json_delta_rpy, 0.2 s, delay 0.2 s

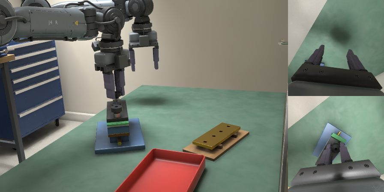R 262 3 977, 0 0 -100, 75 66 0, 27. L 374 220 1002, 0 0 -100, 100 0 0, 72. Base. Camera 258 -910 1237, 9 95 -29, 99 -11 -6

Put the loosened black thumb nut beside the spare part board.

{"right": {"rotation": {"roll": 0.0, "pitch": 0.0, "yaw": 23.2}, "grip": 0.00}}
